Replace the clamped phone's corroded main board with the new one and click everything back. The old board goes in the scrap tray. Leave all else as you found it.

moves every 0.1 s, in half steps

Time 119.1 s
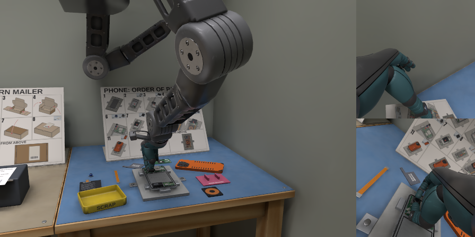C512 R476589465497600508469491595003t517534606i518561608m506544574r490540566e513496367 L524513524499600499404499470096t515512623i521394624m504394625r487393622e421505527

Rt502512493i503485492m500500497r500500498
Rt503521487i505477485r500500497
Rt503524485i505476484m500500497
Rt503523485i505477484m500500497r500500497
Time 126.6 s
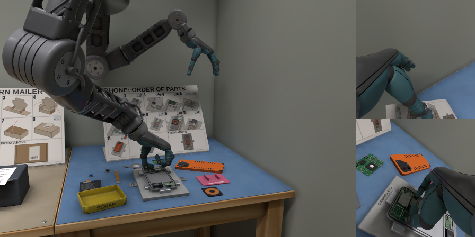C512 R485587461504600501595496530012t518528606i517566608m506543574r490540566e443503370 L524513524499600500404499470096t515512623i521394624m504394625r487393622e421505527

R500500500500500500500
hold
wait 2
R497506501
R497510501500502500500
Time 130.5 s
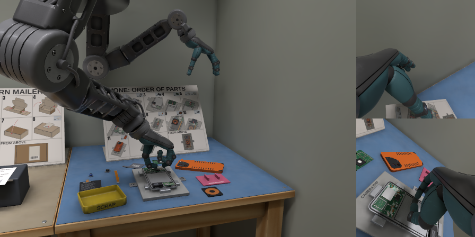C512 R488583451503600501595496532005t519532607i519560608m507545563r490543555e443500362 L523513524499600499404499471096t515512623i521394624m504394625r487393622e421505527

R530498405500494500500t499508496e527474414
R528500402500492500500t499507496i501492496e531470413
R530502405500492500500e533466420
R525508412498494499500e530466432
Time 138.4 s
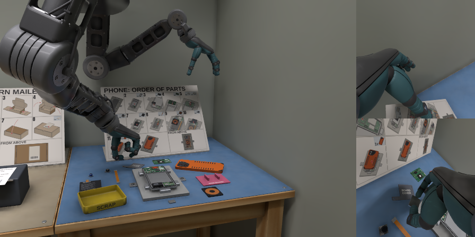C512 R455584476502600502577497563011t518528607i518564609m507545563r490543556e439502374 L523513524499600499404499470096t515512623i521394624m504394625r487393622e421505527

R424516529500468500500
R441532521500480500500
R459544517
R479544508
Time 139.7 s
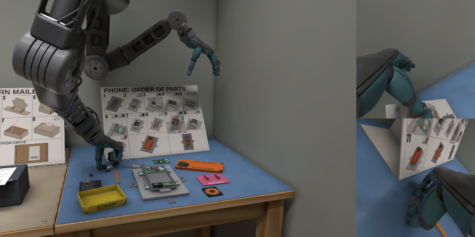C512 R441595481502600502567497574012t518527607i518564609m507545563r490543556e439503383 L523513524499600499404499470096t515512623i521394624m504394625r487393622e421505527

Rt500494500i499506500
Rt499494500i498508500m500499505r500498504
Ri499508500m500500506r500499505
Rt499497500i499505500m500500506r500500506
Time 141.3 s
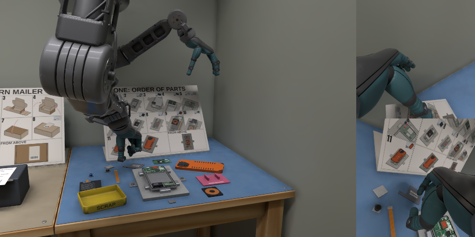C512 R459584474501600501529498596018t517524606i517571608m507544574r490540566e462506364 L523513524499600499404499470096t515512623i521394624m504394625r487393622e421505527

R552500481500462500500
R550500480499462502500
R552502481499462502500t500499500
R553502479499462502500
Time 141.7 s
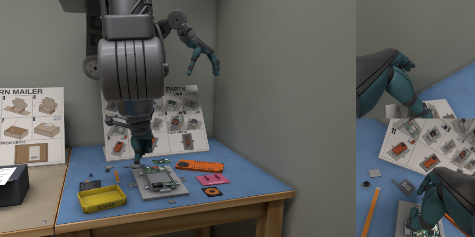C512 R470584470501600501502499600020t517523606i517571608m507544574r490540566e484505361 L524513524499600500404499470096t515512623i521394624m504394625r487393622e421505527

R550502480499462502500
R550504480499462502500
R548510481497464501500
R536516486498476499500
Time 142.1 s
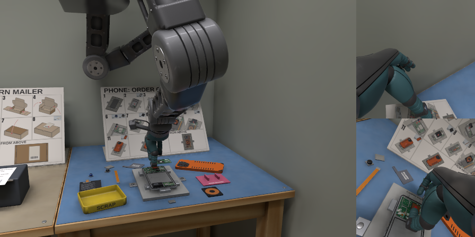C512 R480585465500600501475499597020t517522606i517571608m507544574r490540566e506499362 L524513524499600500404499470096t515512623i521394624m504394625r487393622e421505527

R517520493500490500500
R501516496
hold
hold
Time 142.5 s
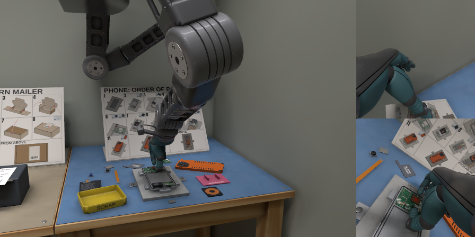C512 R483588464500600501471499596020t517522606i517571608m507544574r490540566e509498364 L523513524499600499404499471096t515512623i521394624m504394625r487393622e421505527

hold
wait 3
R497498501
hold
hold
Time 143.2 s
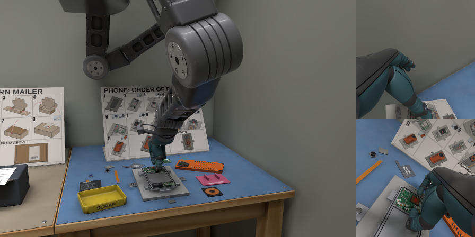C512 R482587464500600501471499596020t517522606i517571608m507544574r490540566e509498364 L523513524499600499404499470096t515512623i521394624m504394625r487393622e421505527

hold
R500508500500498500500
R500514500
R502514501
R503508499
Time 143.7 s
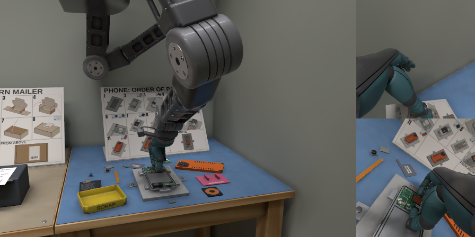C512 R482589465500600501470499595020t517522606i517571608m507544574r490540566e509498365 L524513524499600499404499470096t515512623i521394624m504394625r487393622e421505527

hold
R501502498
Rt501504500
hold
Rt500501500
Rt500504499i501494498m500500499r500500499
Rt500509497i501489496m500500497r500500497
Rt501514496i502486495
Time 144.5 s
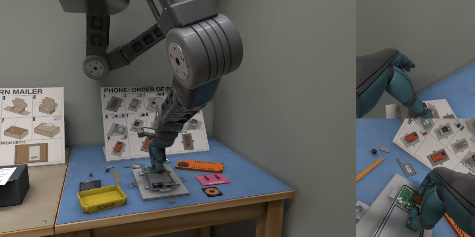C512 R482589464500600501470499595018t517524606i517570607m507544573r490540565e509498365 L523513524499600499404499470096t515512623i521394624m504394625r487393622e421505527

R500500500m500500497r500500497
R500498500t501514496i502487495m500500497r500500497
R500496500m500500497
R500494500t501514495m500500497r500500497
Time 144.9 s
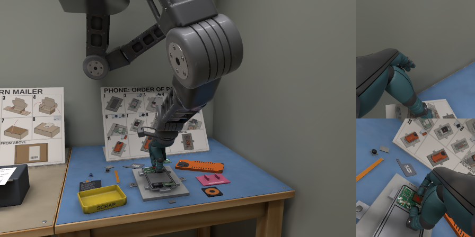C512 R482589464500600501470499595018t517524607i517570607m507544569r490540561e509498365 L523513524499600499404499470096t515512623i521394624m504394625r487393622e421505527

R500490500m500500497r500500497
R500490500
R500490500m500500497r500501498
R499488502
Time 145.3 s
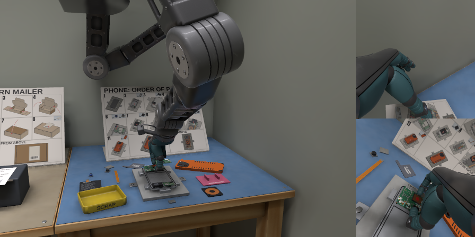C512 R482587464500600501470499595018t517524607i517570607m507544566r490541558e509497364 L524513524499600499404499471096t515512623i521394624m504394625r487393622e421505527

R499490502
Rm500501498r500501499
hold
hold
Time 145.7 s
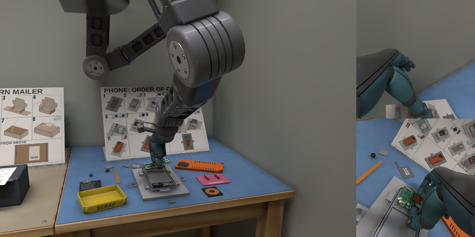C512 R482586465500600501470499595018t517524607i517570607m507545563r490542557e510497363 L524513524499600499404499470096t515512623i521394624m504394625r487393622e421505527

R496490492499506502500i502487495r499501499
R489482482499512502500
R473484460500522500500
R457492443500528500500e422502428
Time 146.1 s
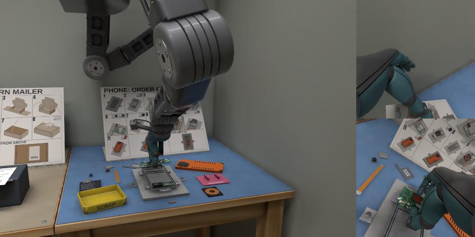C512 R479583459500600501481499598018t517524607i517570607m507545563r489543556e504498357 L524512524499600499404499471096t515512623i521394624m504394625r487393622e421505527

R447498427500532500500e405496420
R448498425501534498500e397488422
R446500425499536497500
R446500425500536500500t501513495i502488495
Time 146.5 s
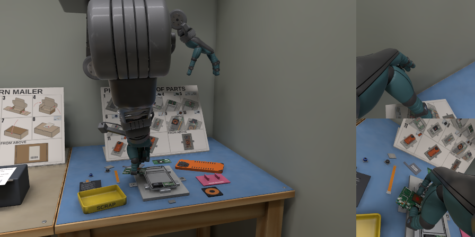C512 R468583444500600500505500600018t517524607i517570607m507545563r489543556e484495341 L523513524499600499404499471096t515512623i521394624m504394625r487393622e421506527

R448500425500536500500
R448500425499534497500
R445502426499534497500
R447504427500534500500
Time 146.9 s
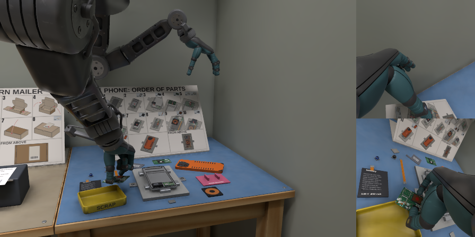C512 R457583429500600500530500595018t517524607i517570607m507545563r489543556e461487330 L523513524499600499404499471096t515512623i521394624m504394625r487393622e421506527

R453508435500530500500e408450480
R462512448501524498500e425460491
R476518469501514498500e453480502
R488520486e477496507
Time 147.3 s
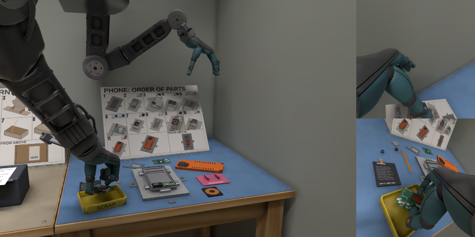C512 R451586419500600501543499590018t517524607i517570607m507545563r489543556e446478328 L523513524499600499404499470096t515512623i521394624m504394625r487393622e421505527

R499514497498500499500e494504506
hold
hold
R500500500
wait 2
R502500501
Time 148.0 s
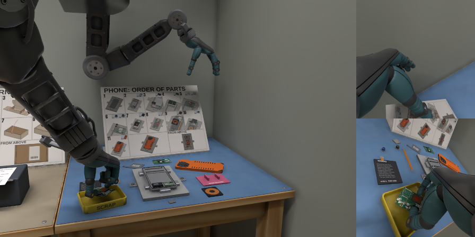C512 R450587419500600500543500590018t517524607i517570607m507545563r489543556e445479329 L523513524499600499404499470096t515512623i521394624m504394625r487393622e421505527

hold
hold
hold
R500508500
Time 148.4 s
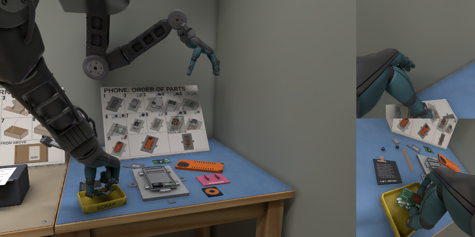C512 R451587419500600500543500590018t517524607i517570607m507545563r489543556e445479329 L523513524499600499404499470096t515512623i521394624m504394625r487393622e421505527

R500516500500498500500
R500518500
R503518499500498500500
R501518498
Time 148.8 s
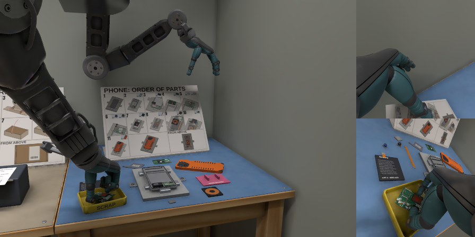C512 R451591419500600500542500591018t517524607i517570607m507545563r489543556e445481330 L523513524499600499404499470096t515512623i521394624m504394625r487393622e421505527

R502516501500498500500
R499514502
R500510500
hold
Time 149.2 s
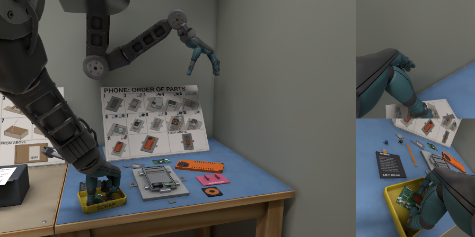C512 R451594419500600500541500591018t517524607i517570608m507545563r489543556e445482332 L523513524499600499404499470096t515512623i521394624m504394625r487393622e421505527

hold
Rt499512495
hold
Rt500509496i502491496
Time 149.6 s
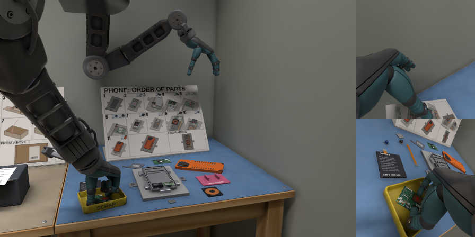C512 R451594419500600500541500591018t517524607i517570608m507545563r489543556e445482332 L523513524499600499404499470096t515512623i521394624m504394625r487393622e421505527

R500502500t500503499i500497499
Rt501499500i500501500
Rt500498500i499502500
R500498500i500502500
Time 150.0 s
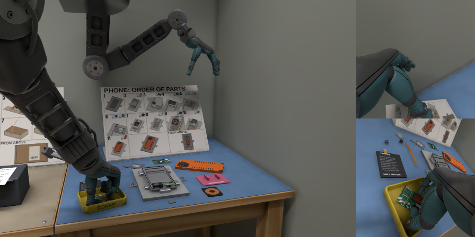C512 R451594419500600500541500591020t517523606i517571607m507545563r489543556e444482332 L523513524499600499404499470096t515512623i521394624m504394625r487393622e421505527

R500482500t500499500
R501464503m500500502r500499502
R506454514502496501500m500499506r500499505
R515458534502490501500m500498507r501497506
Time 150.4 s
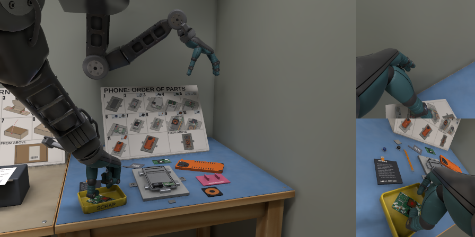C512 R451587421500600501539499592020t517522606i517572607m507544566r489542559e447480329 L523513524499600499404499470096t515512623i521394624m504394625r487393622e421505527

R530470566500482500500m500499507r501498507
R541484590500474500500m500500506
R547494605500470500500r500500503
R546500607500470500500r500500502
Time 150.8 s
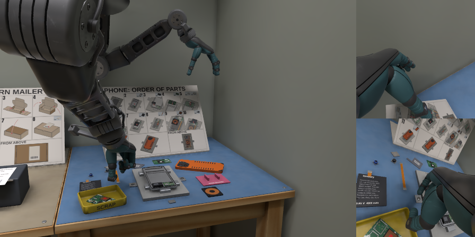C512 R460584439500600500522500597020t517522606i517572607m507544573r490540565e461490334 L524513524499600500404499470096t515512623i521394624m504394625r487393622e421505527

R546500608500470500500
R546500608502470501500
R548500609501472503500
R548500609499472502500
